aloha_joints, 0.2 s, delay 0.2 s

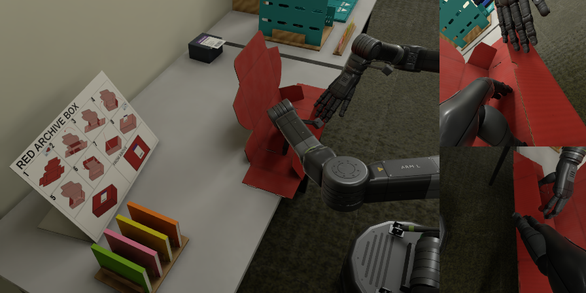R joints 66 41 -47 117 74 -93 1, 437 -135 832, -10 -19 -98, 46 86 -22, 27, tips 56 104 74, 27 143 97, 4 150 106, -14 146 96, -42 125 83. L joints 94 32 -92 79 111 -53 -43, 569 61 795, 1 -3 -100, -17 99 -3, 96, tips 15 12 123, 21 -105 124, 4 -108 125, -12 -107 122, -28 -105 102. Torso joints 176. Base. Camera 327 964 1647, 35 -63 -69, -89 -46 -3
[1.647, 0.559, -1.605, 1.380, 1.943, -0.925, -0.747, 1.00, 0.015, 0.012, 0.123, 0.021, -0.105, 0.124, 0.004, -0.108, 0.125, -0.012, -0.107, 0.122, -0.028, -0.105, 0.102, 1.150, 0.714, -0.826, 2.042, 1.283, -1.616, 0.014, 0.29, 0.056, 0.104, 0.074, 0.027, 0.143, 0.097, 0.004, 0.150, 0.106, -0.014, 0.146, 0.096, -0.042, 0.125, 0.083, 0.176, 0.000, 0.000, 0.000]

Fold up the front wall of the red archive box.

[1.625, 0.558, -1.605, 1.368, 1.951, -0.928, -0.783, 0.93, 0.009, 0.006, 0.123, 0.021, -0.106, 0.124, 0.007, -0.101, 0.126, -0.012, -0.107, 0.122, -0.028, -0.104, 0.102, 1.164, 0.698, -0.840, 2.023, 1.275, -1.637, 0.028, 0.28, 0.056, 0.105, 0.074, 0.027, 0.143, 0.097, 0.004, 0.153, 0.102, -0.020, 0.143, 0.099, -0.040, 0.122, 0.085, 0.175, 0.000, 0.000, 0.000]
